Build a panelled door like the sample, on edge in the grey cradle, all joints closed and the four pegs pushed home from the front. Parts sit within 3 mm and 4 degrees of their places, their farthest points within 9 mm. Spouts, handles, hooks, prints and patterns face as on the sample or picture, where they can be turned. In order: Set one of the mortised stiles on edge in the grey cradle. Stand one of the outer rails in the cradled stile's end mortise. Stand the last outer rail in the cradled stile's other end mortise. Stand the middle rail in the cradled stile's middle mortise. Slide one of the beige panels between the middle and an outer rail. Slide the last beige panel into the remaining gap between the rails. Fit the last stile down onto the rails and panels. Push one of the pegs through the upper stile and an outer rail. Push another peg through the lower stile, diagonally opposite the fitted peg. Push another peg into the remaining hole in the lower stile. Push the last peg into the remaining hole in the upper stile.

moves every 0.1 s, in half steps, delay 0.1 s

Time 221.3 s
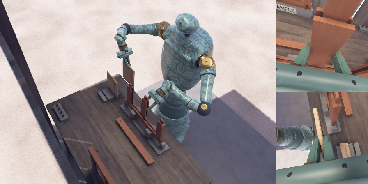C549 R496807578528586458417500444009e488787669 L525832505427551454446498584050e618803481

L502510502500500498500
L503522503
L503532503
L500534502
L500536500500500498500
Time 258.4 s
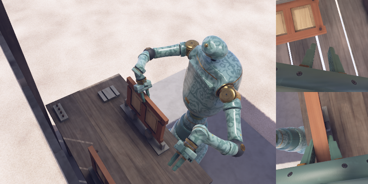C549 R528813501527587459418499443028e532786591 L551785374436552443539458418030e646796407

hold
R500510500
R500514500
hold
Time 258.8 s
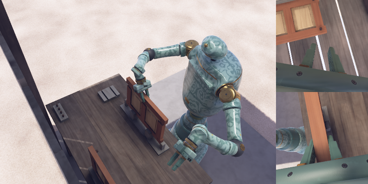C549 R528813502528587459418499443028e532787591 L550784375436552443539458418030e646796407

hold
hold
R505510493
R508510488504502501500
R507512486
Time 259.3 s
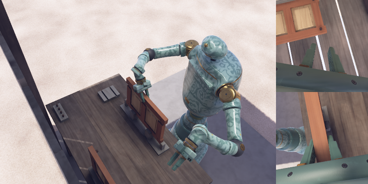C549 R527813502528587459418499443028e532787591 L550784375436552443539458418030e646796407

R506516491502500502500
R505522495
R503528495
R505530493
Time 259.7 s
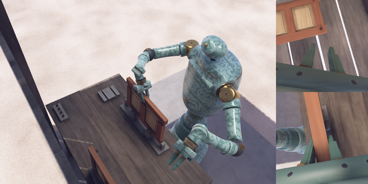C549 R528814502527587459417499444028e532787591 L550784375436551443539458418030e646796407

R506528491
R506526491
hold
hold
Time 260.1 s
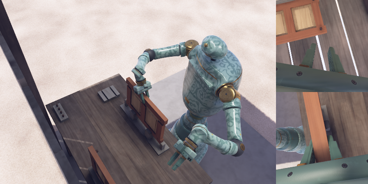C549 R528816501527587459418499443028e532788590 L551784375436551443539458418030e646796407

hold
R505510493
R505504495
hold
hold
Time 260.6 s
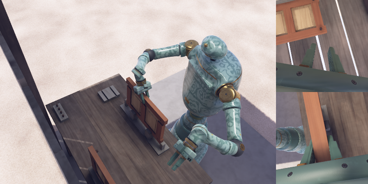C549 R528815501527587460417499444028e532788590 L550784375436552443539458418030e646796407

R505510495
R503514495
R502520498
R502524498
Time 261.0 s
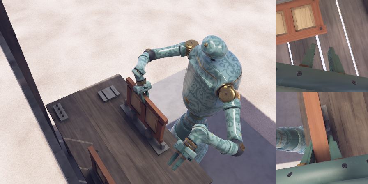C549 R528816501527587459418499443028e532788590 L551784375436551443539458418030e646796407

R503528497
R503530493
R503530493
hold
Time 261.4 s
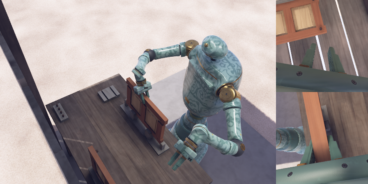C549 R528817501527587459418499443028e532789591 L551784375436551443539458418030e646796407

L498500498
hold
R499516504
R492524510
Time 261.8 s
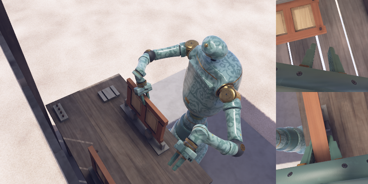C549 R529818500526588459417499444028e533789590 L551784375436551443539458418030e646796407

R487532515
R488536513
R495534505
R497530505
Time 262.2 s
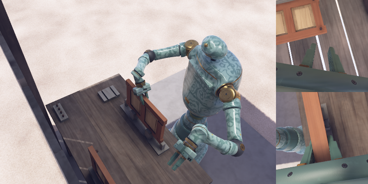C549 R527821502527587459418499443028e533791592 L551784375436551443539458418030e646796407

hold
hold
hold
R503524495
R512526487
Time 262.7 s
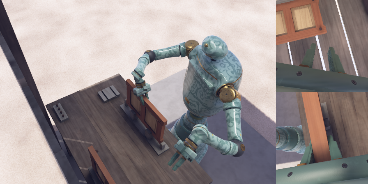C549 R527821502527587459418499443028e533792592 L551784375436551443539458418030e646796407

R513526485
hold
hold
R505512495
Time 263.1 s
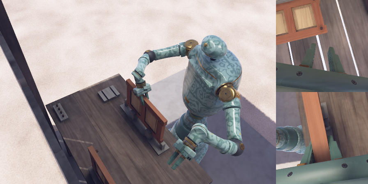C549 R528821502526587459417499444028e533792591 L550784376436551443539458418030e646796407

R500500502500502500510
R500496502500500500509
hold
R500498502
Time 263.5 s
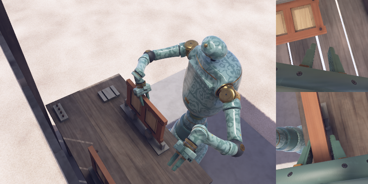C549 R528821502527587459417499444037e533792592 L550785374436552443539458418030e646796407

R498496502
R498476502
R498452502
R499440504
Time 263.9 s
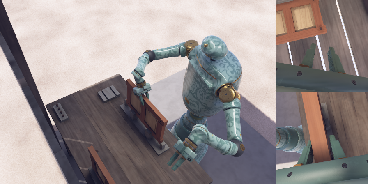C549 R527818502527587459417499444037e532788592 L550784375436552443539458418030e646796407

R499442506
R501464504
R500486502
hold
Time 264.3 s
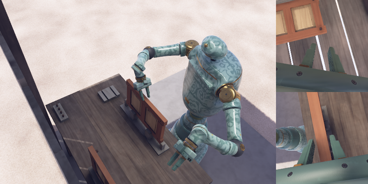C549 R527809503526588460417499444037e531783592 L550784375436552443539458418030e646796407

R500500500498500500463
hold
hold
hold
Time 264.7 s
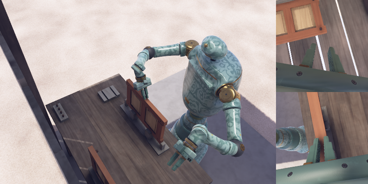C549 R527809503526587459417498444000e531784592 L550784375436552443539458418030e646796407

R502502500
R500512500
R500524500502500502500
R502526498
